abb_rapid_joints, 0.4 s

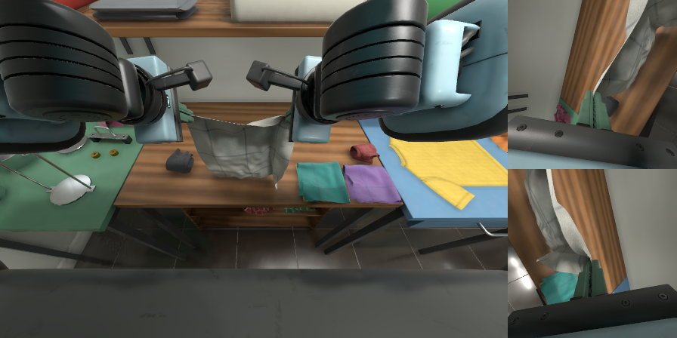R joints 126 31 -78 129 61 -99 5, 487 -77 1050, 68 7 -73, 73 -7 68, 2. L joints 120 41 -71 134 60 -99 -2, 486 138 1050, 69 -7 -72, -73 -8 -68, 2. Torso joints 377. Base. Head 0 54. Camera 197 0 1269, 58 0 -81, 0 -100 0
T_ROB_R: MoveAbsJ [125.8,30.6,-77.8,128.6,60.5,-98.5,5.1], vmax, fine, tool0;
T_ROB_R: g_MoveTo 2.0;
T_ROB_L: MoveAbsJ [120.3,41.4,-71.1,133.9,60.2,-98.7,-1.6], vmax, fine, tool0;
T_ROB_L: g_MoveTo 1.6;
Set_torso [376.8];
Set_base [0.0,0.0,0.0];
Set_head [0.1,54.4];

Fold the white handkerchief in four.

T_ROB_R: MoveAbsJ [128.0,30.2,-73.5,126.2,69.8,-100.5,3.2], vmax, fine, tool0;
T_ROB_R: g_MoveTo 0.0;
T_ROB_L: MoveAbsJ [123.1,40.7,-67.1,131.3,70.2,-101.3,-3.0], vmax, fine, tool0;
T_ROB_L: g_MoveTo 0.0;
